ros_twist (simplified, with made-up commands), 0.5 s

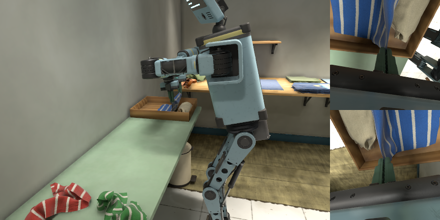R 338 -322 120, -14 0 -99, 99 -1 -14, 2. L 338 -87 122, -14 0 -99, -99 1 14, 2. Base. Camera -32 1307 548, 27 -91 -32, -96 -28 -3

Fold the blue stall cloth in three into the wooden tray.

right_twist: {linear: {x: 0.033, y: -0.001, z: -0.028}, angular: {x: -0.01, y: 0.10, z: 0.00}}
right_gripper: {position: 0.001}
left_twist: {linear: {x: 0.034, y: 0.000, z: -0.028}, angular: {x: 0.01, y: 0.10, z: 0.00}}
left_gripper: {position: 0.000}
cmd_vel: {linear: {x: 0.000, y: 0.000}, angular: {z: 0.000}}
